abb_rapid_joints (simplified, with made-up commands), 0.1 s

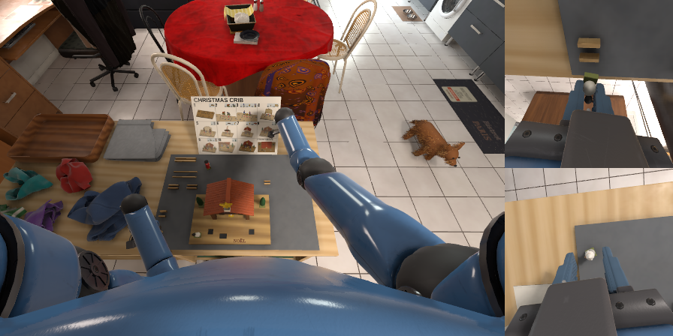R joints -9 43 36 -24 -82 98, 663 -214 131, 3 -40 -92, -100 -8 0, 41. L joints 35 -9 102 -15 -106 -48, 249 401 68, -34 7 -94, -19 -98 0, 18. Torso joints 801. Base. Head 0 60. Camera 97 0 910, 50 0 -87, 0 -100 0
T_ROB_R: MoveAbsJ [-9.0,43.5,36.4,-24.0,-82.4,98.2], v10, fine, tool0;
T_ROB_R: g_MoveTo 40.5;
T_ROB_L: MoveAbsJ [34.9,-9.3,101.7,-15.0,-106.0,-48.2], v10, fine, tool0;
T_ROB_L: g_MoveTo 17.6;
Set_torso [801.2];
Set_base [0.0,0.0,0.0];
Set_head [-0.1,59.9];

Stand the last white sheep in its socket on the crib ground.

T_ROB_R: MoveAbsJ [-9.0,43.4,36.5,-23.9,-82.5,98.2], v10, fine, tool0;
T_ROB_L: MoveAbsJ [34.7,-9.5,101.9,-15.0,-106.0,-48.3], v10, fine, tool0;
T_ROB_L: g_MoveTo 0.2;
Set_base [0.1,0.0,0.0];
